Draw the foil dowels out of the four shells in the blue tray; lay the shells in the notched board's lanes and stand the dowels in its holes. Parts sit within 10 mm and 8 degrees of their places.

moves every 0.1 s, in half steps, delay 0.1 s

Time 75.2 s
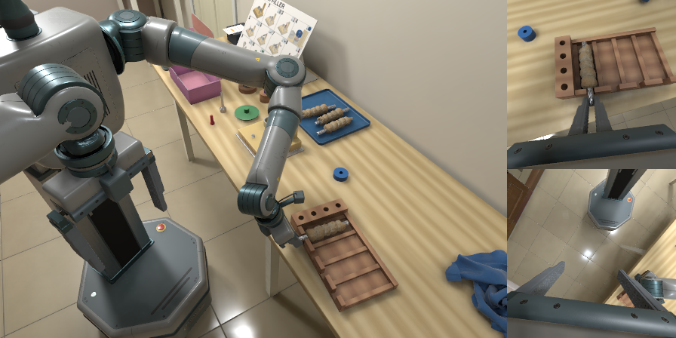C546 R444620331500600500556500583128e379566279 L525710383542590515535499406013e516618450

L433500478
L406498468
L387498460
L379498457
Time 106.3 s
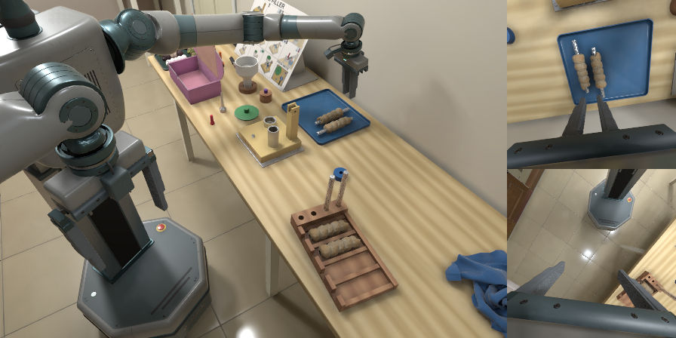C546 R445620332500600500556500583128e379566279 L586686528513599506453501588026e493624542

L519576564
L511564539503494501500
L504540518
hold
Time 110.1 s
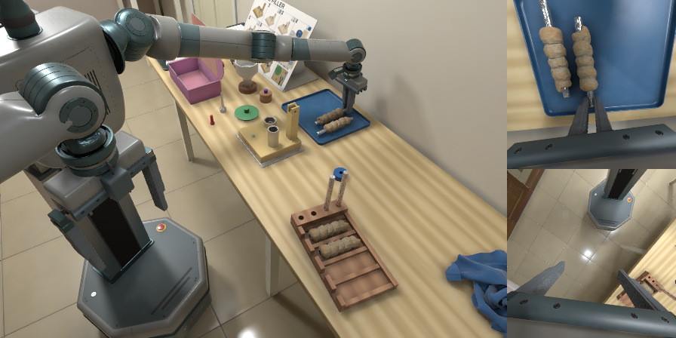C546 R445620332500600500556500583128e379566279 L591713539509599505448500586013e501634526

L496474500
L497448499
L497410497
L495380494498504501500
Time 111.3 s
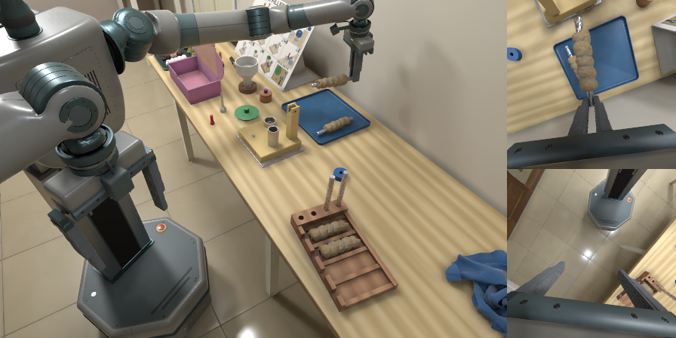C546 R445620332500600500556500583128e379566279 L588670529510599503474500597013e498619538

L457424374498570501500
L454442367498572501500
L452460359498572501500e518496476
L453474354498572501500e519494474
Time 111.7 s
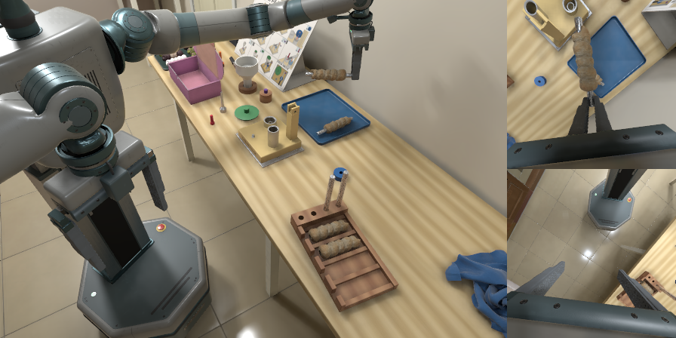C546 R445620332500600500556500583128e379566279 L583657511510599499511500599013e499617537

L452484353498572501500e522496468
L451492351498570501500e526496461
L451496351498570501500e529500453
L451498351498570501500e533494447
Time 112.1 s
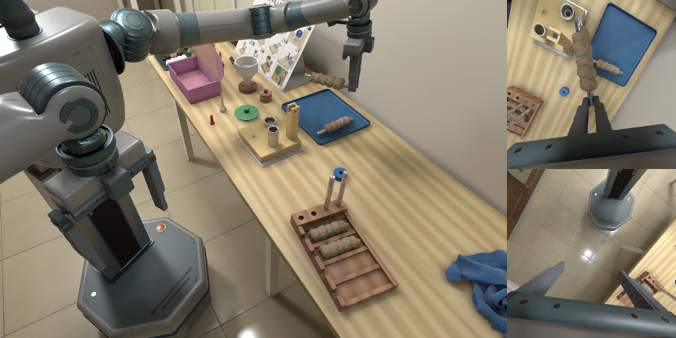C546 R445620332500600500556500583128e379566279 L575654485509599495552500585013e502616533

L450498353498570501500e534500440
L449498352498572501500e536494435
L450496353498572501500e537496428
L452496353500570500500e539494418
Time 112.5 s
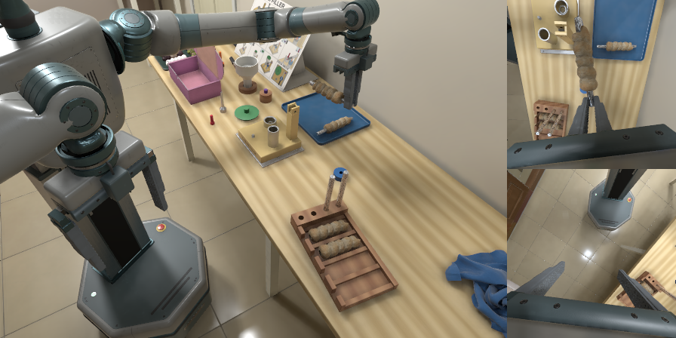C546 R445620332500600500556500583128e379566279 L568654462506600492580500560013e507616526

L450496353500570500500e538486416
L450498353500570500500e537492408
L450496353500570500500e534492403
L451496355498570501500e533486399
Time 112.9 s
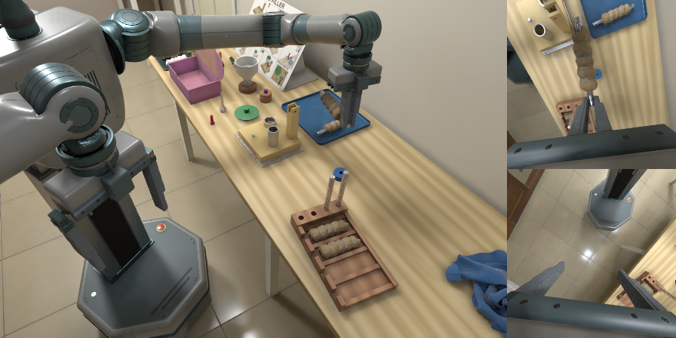C546 R445620332500600500556500583128e379566279 L561654439502600491597500525013e512614514

L453496354498570501500e530482394
L451496355498570501500
L451498355499570498500
L451498355499568498500
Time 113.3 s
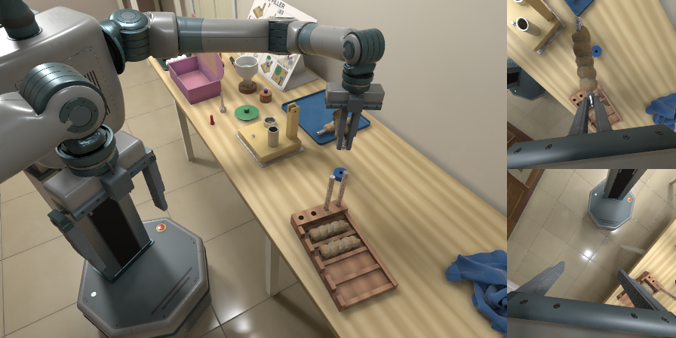C546 R445620332500600500556500583128e379566279 L554654416498599490599501487013e517612498

L452500357499568498500
L452506357499568498500
L452514359499570498500
L452524359499570498500
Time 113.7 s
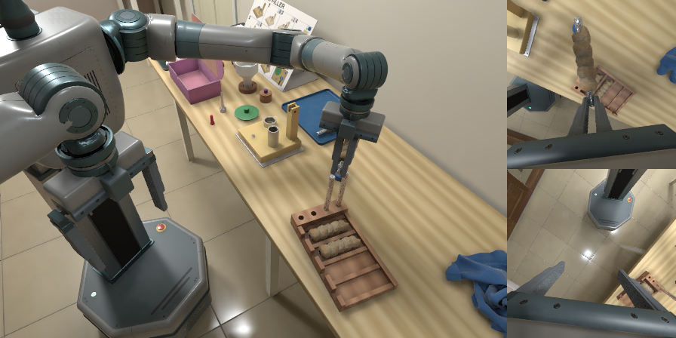C546 R445620332500600500556500583128e379566279 L547654394494599491587501451013e520611478

L455540364499570498500
L456556371500568500500
L461576382498564501500e471520381
L465592395497558499500
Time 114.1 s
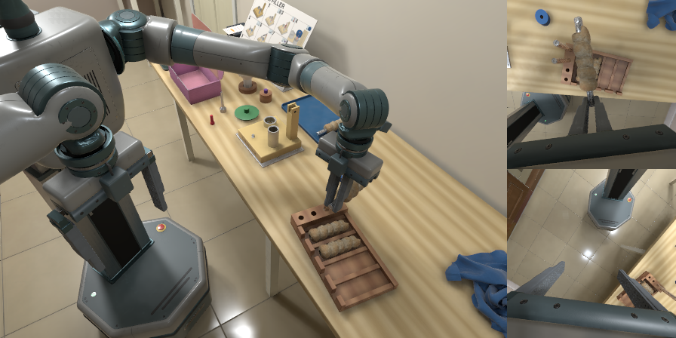C546 R444620331500600500556500583128e379566279 L541661372491599494563501422013e518613457

L471610414497548499500
L475622432498538496500
L484628455499528498500
L489624472499518498500
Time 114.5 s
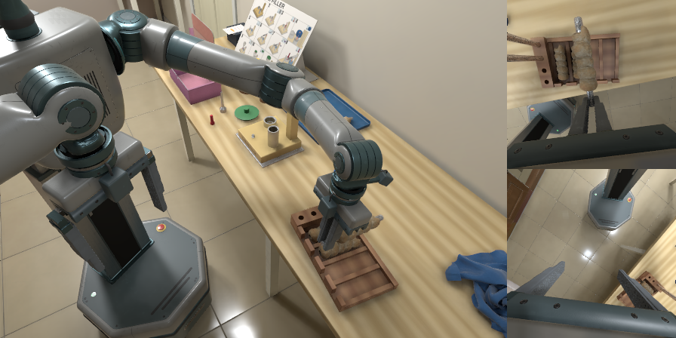C546 R444620331500600500556500583128e379566279 L536678358490599496540501409013e513618442

L494604487
L496578495
L497546499
L498522501
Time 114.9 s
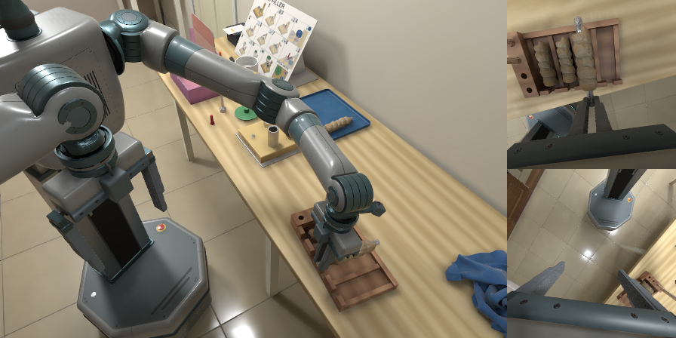C546 R444620331500600500556500583128e379566279 L536694355490599497535501406013e510626437

hold
hold
hold
hold
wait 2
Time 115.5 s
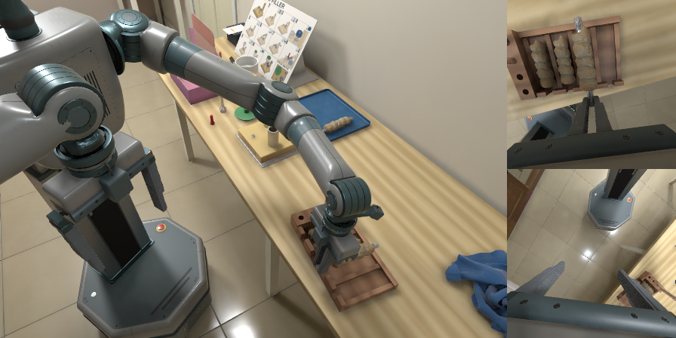C546 R444620331500600500556500583128e379566279 L536697355490599497535500406013e509628437

L498498505
hold
L501498506
L500498504
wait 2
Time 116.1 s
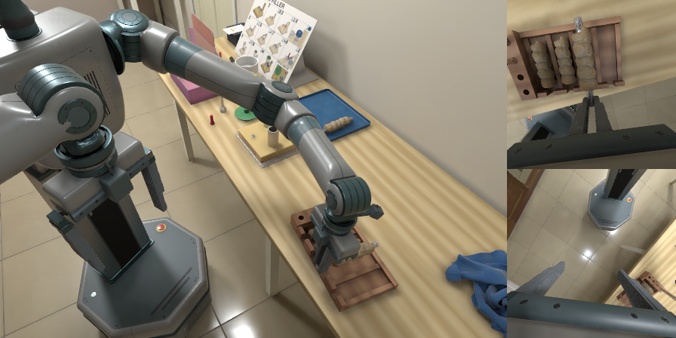C546 R444620331500600500556500583128e379566279 L536697356490599497535500406013e509628437

L498512501499500498500
L498526501
L498540501
L498546501
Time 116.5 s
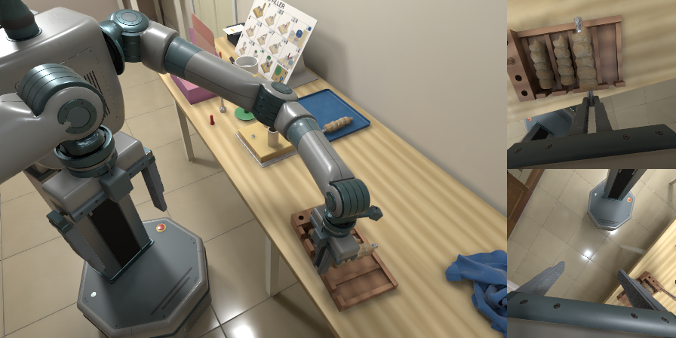C546 R444620331500600500556500583128e379566279 L536699356491599496535500406013e509629437

L495544498
L488540499
L488534499499502498500e491512491
L491530500
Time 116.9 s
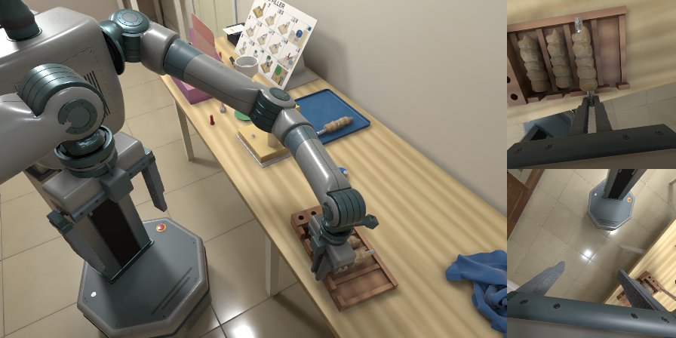C546 R444620331500600500556500583128e379566279 L535706355491599496535500406013e507633436

L496524502
L498516501500500500510
L499510503500500500507
hold
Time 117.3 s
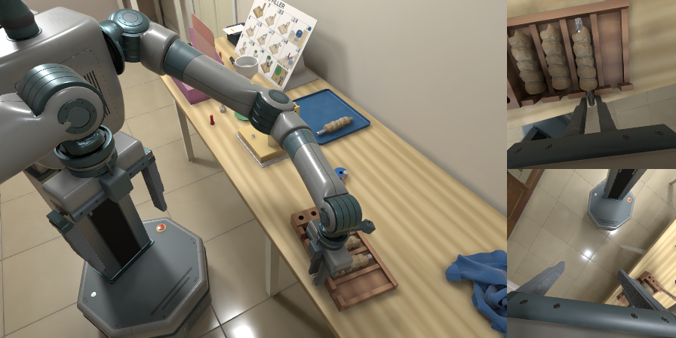C546 R444620331500600500556500583128e379566279 L535710355491600496534500406023e507634436

hold
hold
L499498503502500490500
L499498503508500479500
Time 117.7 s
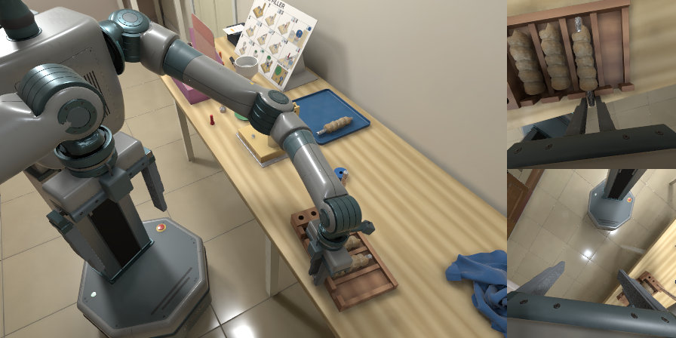C546 R444620331500600500556500583128e379566279 L535711355491600496534500406020e506634436

L501498502514500458500
L501496502520498442500
L501496502523500434500
L501496502523500436500
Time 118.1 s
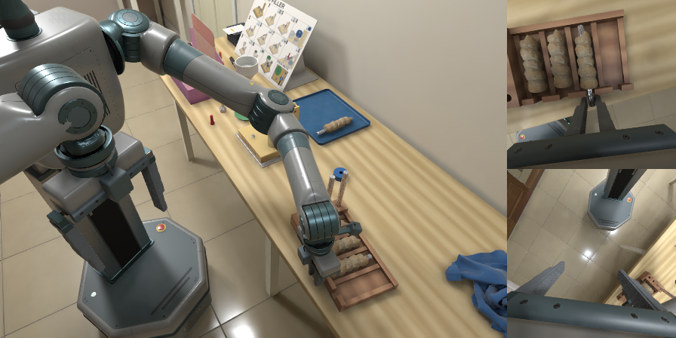C546 R444620331500600500556500583128e379566279 L535711355513599504535500406020e507634435

L503496501518500448500
L503496501513500461496
L501496502507500477500
L499496503504500489496
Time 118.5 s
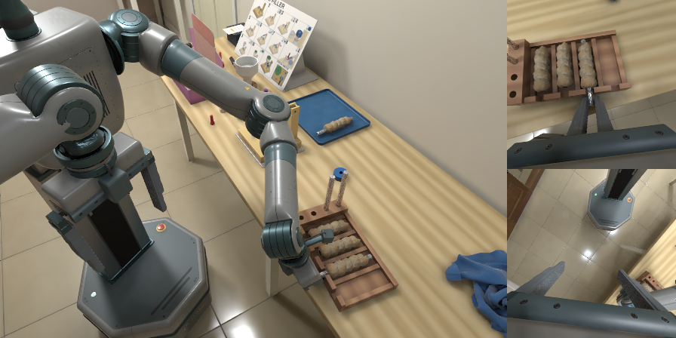C546 R444620331500600500556500583128e379566279 L535711355538592513535499406016e504634430

L500498504
L499498503502500499496
L499498503500500500500
L496498502
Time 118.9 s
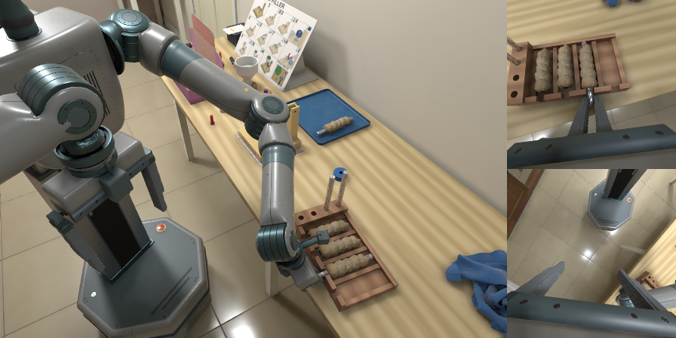C546 R444620331500600500556500583128e379566279 L535711355542589515535500406013e504634429

L483498497
L465498490
L433498478
L406498468
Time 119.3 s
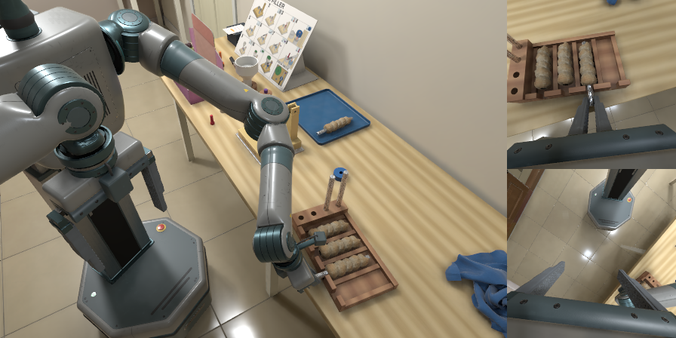C546 R444620331500600500556500583128e379566279 L534711354542590515534499406013e503634428

L386496462
L380496459e461512443
L382496460e458510442
L391498464
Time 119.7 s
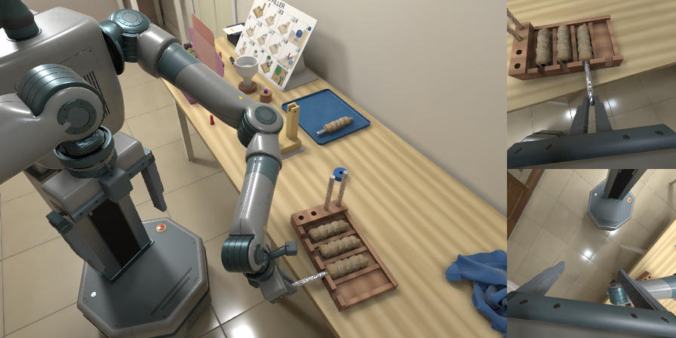C546 R444620331500600500556500583128e379566279 L516711348542590515534499406013e499636423

L412498472
L436496481
L465490490
L488482499
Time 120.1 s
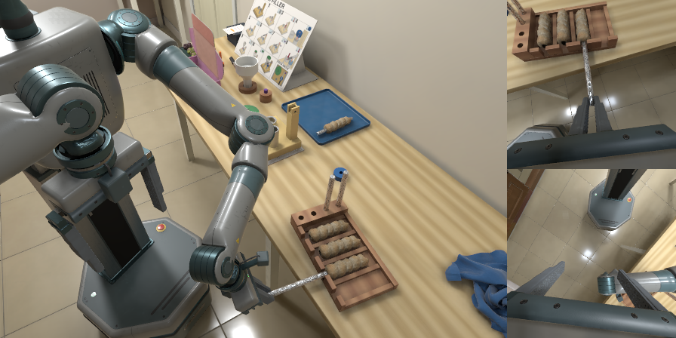C546 R444620331500600500556500583128e379566279 L502710343542589515535499406013e493638416

L507482506
L520486510
L526492512
L525492511
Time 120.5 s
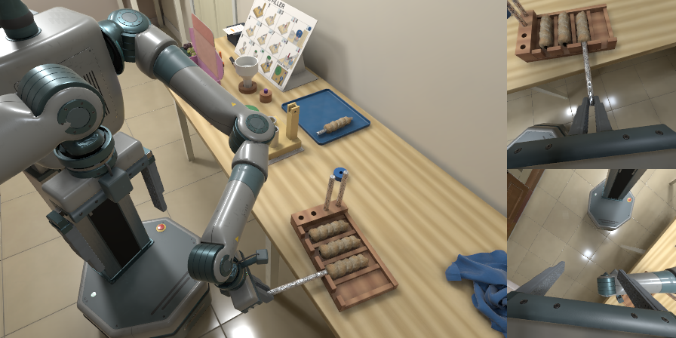C546 R444620331500600500556500583128e379566279 L503708343542590515535499406013e494637415

L517478508497500508500
L509454505494500516500
L504418500489496529500
L505388497485492540500
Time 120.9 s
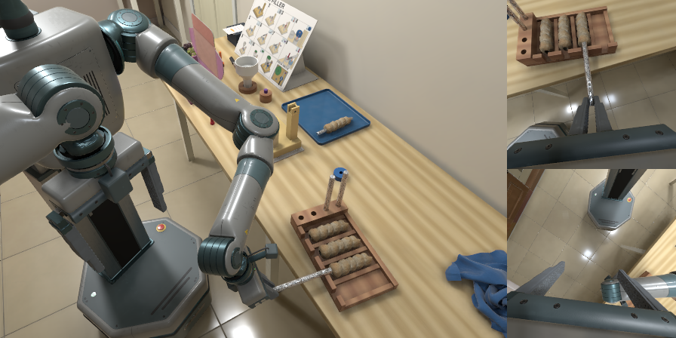C546 R444620331500600500556500583128e379566279 L506705344538592513534499406013e496635418

L516370492478476548500
L529366491473462552500
L549374497470446554500
L565386507467436553500
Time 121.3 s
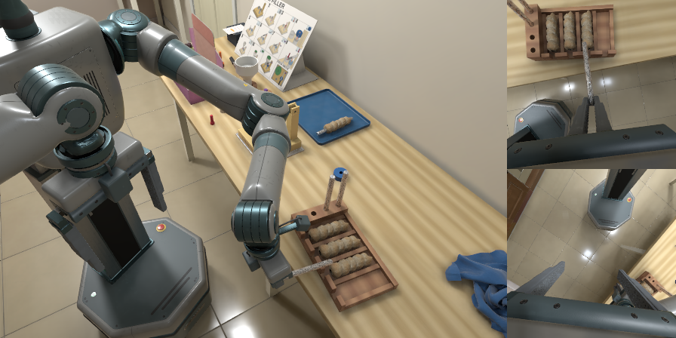C546 R444620331500600500556500583128e379566279 L508686343512599505547499412013e503628423

L577400524461430549500e545488583
L585412540457428544500e548504610
L586422557452428540500e547524639
L586430572451428536500e538540659
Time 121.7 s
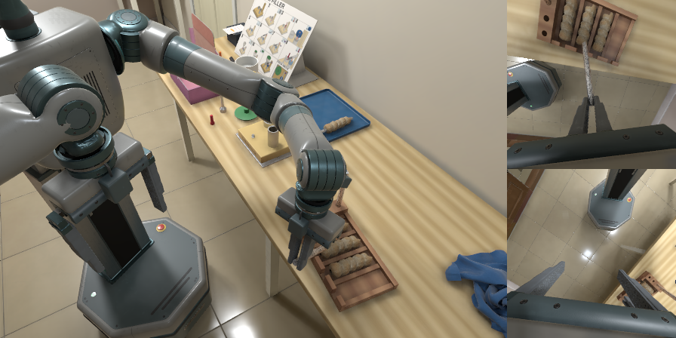C546 R444620331500600500556500583128e379566279 L520670346488598484576499435013e509625435

L582438588448430531500
L575444600446432525500
L565452611445434519500
L555458620445434514500
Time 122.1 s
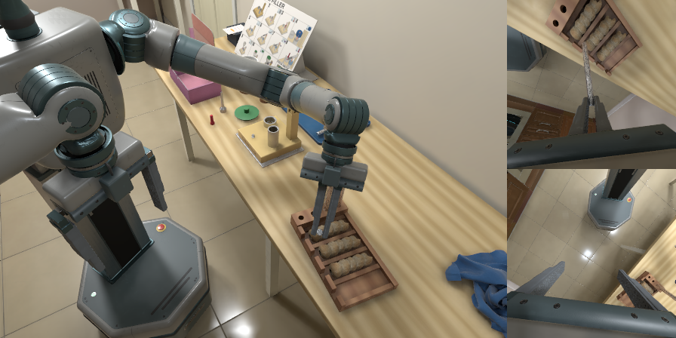C546 R445620331500600500556500583128e379566279 L533661359485586452595499469013e514632462

L543464628444436508500
L531470633444436504500
L516478636446438498500e418540727
L505488634448440493500e410504729
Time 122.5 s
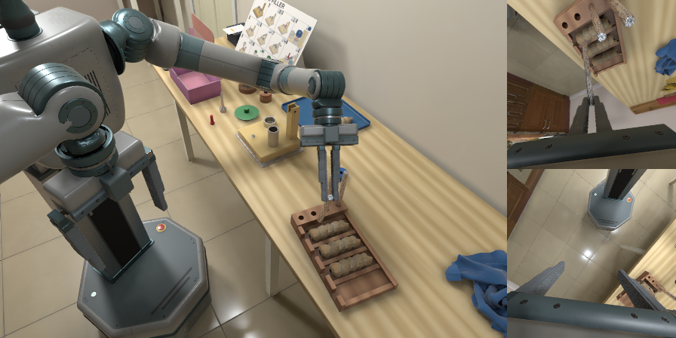C546 R445620332500600500556500583128e379566279 L540656379504567426600499505013e509644496

L492500627454446491500e407484708
L482514614463456491500e410474674
L480524580475474494500e433482617
L485530549e458490566
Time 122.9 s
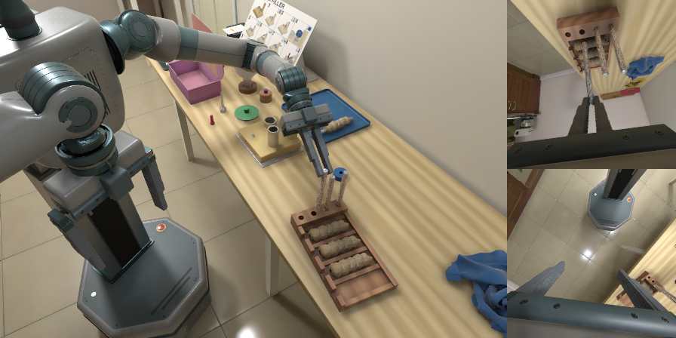C546 R444620332500600500556500583128e379566279 L540656399530547417594500534013e494644530

L490524522495496498500e479498527
hold
L496504502
hold
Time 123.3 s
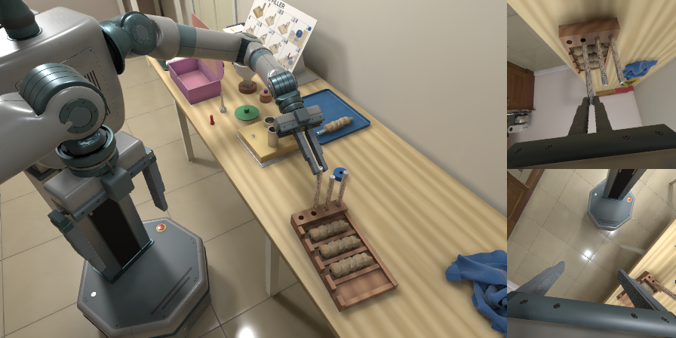C546 R445620332500600500556500583128e379567279 L539660403534544417593500537013e488642539

hold
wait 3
L497498499
L497498497
hold
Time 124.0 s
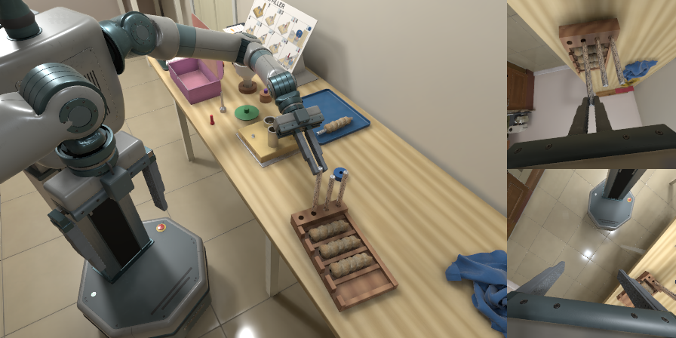C546 R445620332500600500556500583128e379566279 L539660403534544417593500537013e488642539

hold
hold
L496504502
L496510502
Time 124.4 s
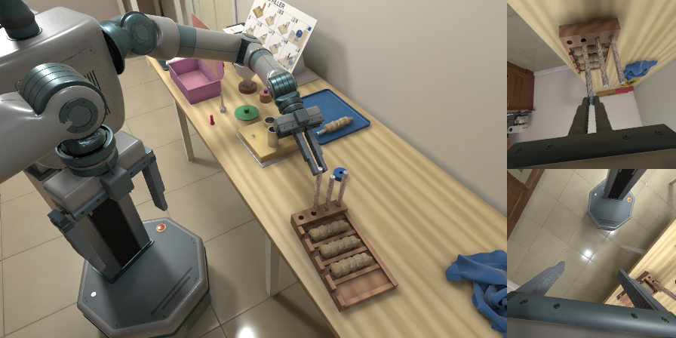C546 R445620332500600500556500583128e379566279 L539660403534544417593500537013e488643538

L497512499
L499512494
L500510491
L499510489
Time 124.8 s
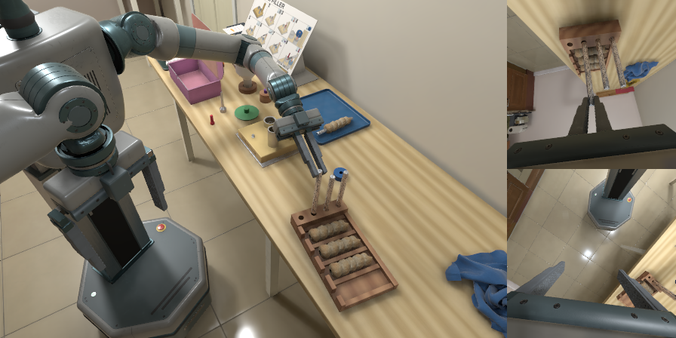C546 R445620332500600500556500583128e379566279 L539663402534544417593500537013e488643538

L499514494
L498520496
L496528502
L496534502
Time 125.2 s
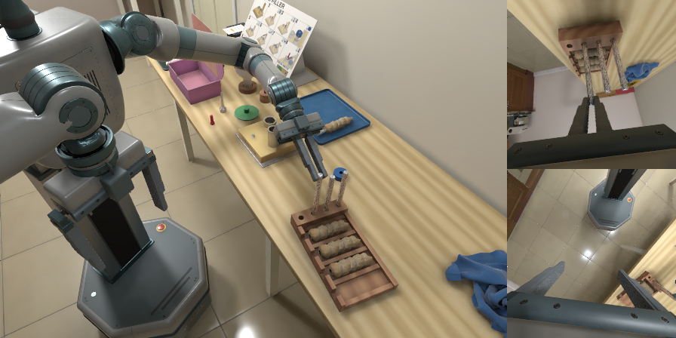C546 R445620332500600500556500583128e379566279 L539665401534544417593500537013e487645537

L496532502
L496528502
hold
hold
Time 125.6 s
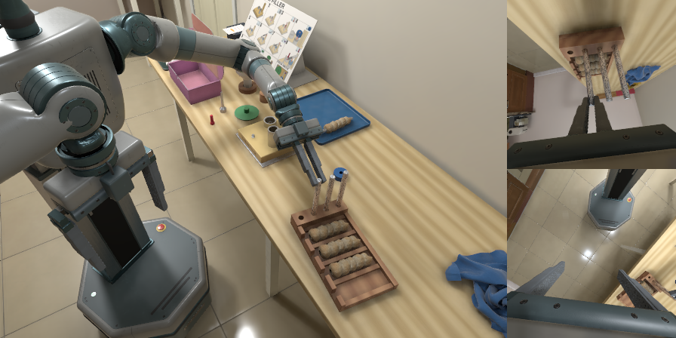C546 R445620332500600500556500583128e379566279 L539671402534544417593500537013e486647537

hold
hold
L497498499503500501513
hold
hold
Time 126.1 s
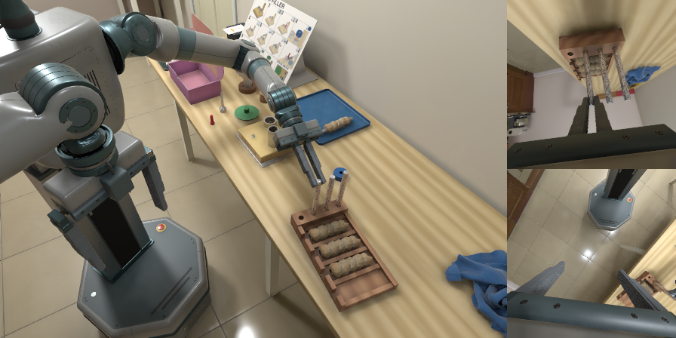C546 R445620332500600500556500583128e379566279 L539671402534544417593500537022e486648537

L498498501500500500500
L496494502
L495478504
L494456511503500501500
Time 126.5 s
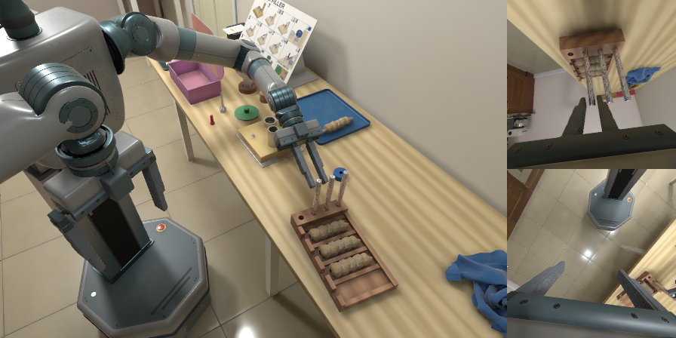C546 R445620332500600500556500583128e379566279 L539671402533545417593500537026e486648537

L500438538510506502500
L502434567519512507500
L510454592528524509500e518378549
L511480605535532510500e509406538
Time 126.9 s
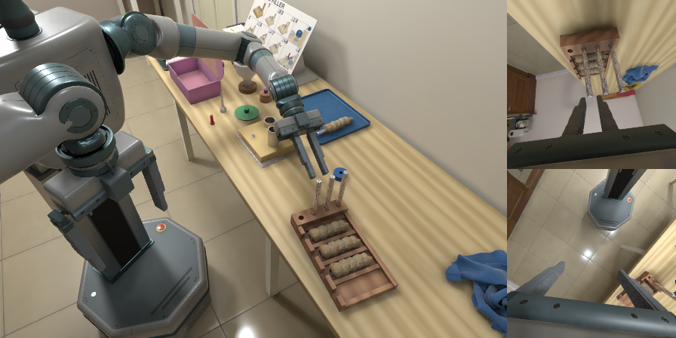C546 R445620332500600500556500583128e379566279 L539664406531548418594500535026e488639541

L514504612540542510500e507436521
L516518625545552508500e511462504
L519526637551562505500e522476485
L518530648555568501500
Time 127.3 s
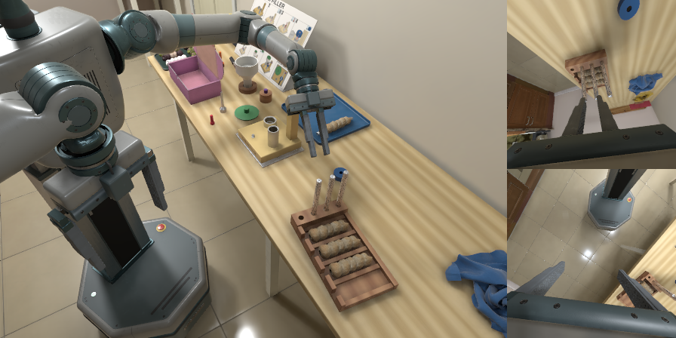C546 R445620332500600500556500583128e379566279 L542663423513566426599499517026e489625546

L518534654558570497500
L521536660560570492500
L523540664562572487500
L525542665561572479500
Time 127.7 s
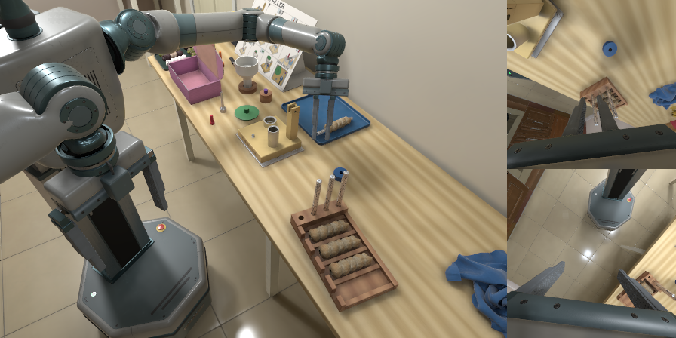C546 R445620332500600500556500583128e379567279 L546669447491585448598499480026e493622543

L528548666560572472500
L529554663557572467500
L530560660555570461500
L531568653549568458500
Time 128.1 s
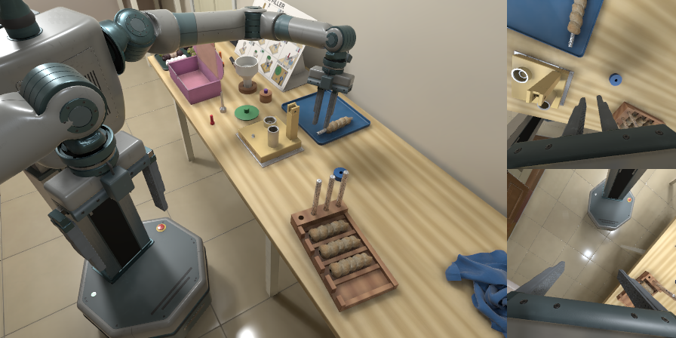C546 R445620332500600500556500583128e379566279 L550676472488597481583499444026e495620542

L530576641539562460500
L526584618527548468500
L520588590519532478500
L513578558509518487500
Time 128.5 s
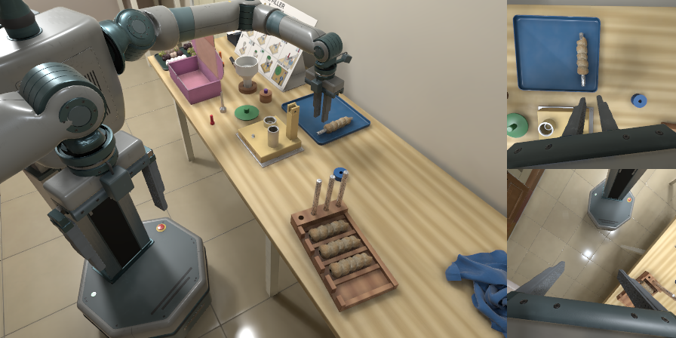C546 R445620332500600500556500583128e379567279 L554686493505600503562500421026e488614551

L508560532
L501536513
hold
hold
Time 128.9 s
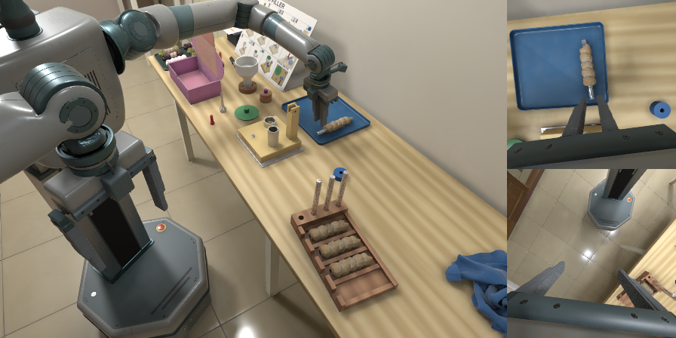C546 R445620332500600500556500583128e379567279 L557699502512599508553500415026e486614553

hold
hold
L498512501
L501530502
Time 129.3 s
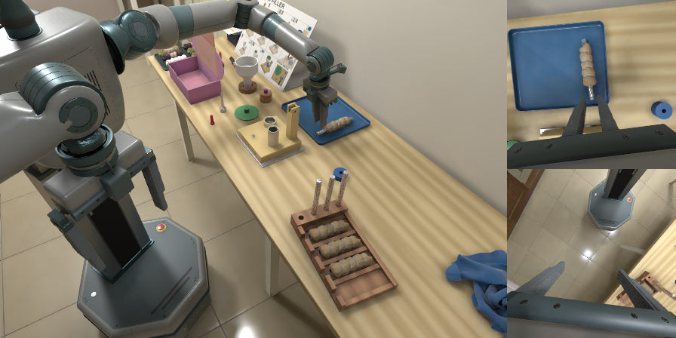C546 R445620332500600500556500583128e379567279 L557700502513599508553500415026e486614553

L502554504500502500500
L502566504
L502562504500502500500
L499548503
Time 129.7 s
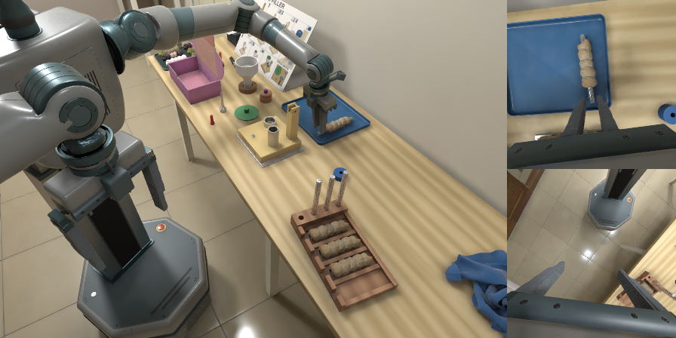C546 R445620332500600500556500583128e379567279 L557708503513599508552500415026e486617552

L498528501
L497512499
hold
L497498499500500500496
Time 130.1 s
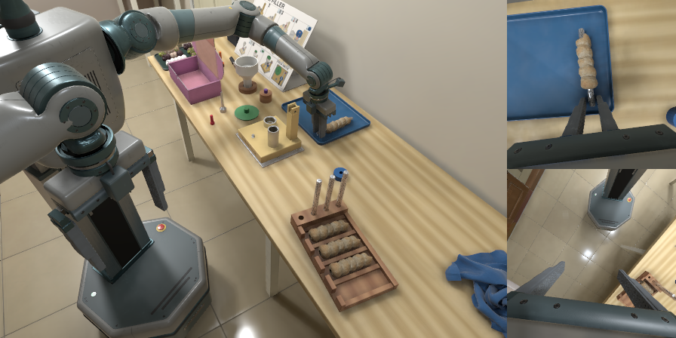C546 R445620332500600500556500583128e379567279 L557713503512599508552500414026e487620551

hold
L498498501500500500496
hold
L497496499499500498496
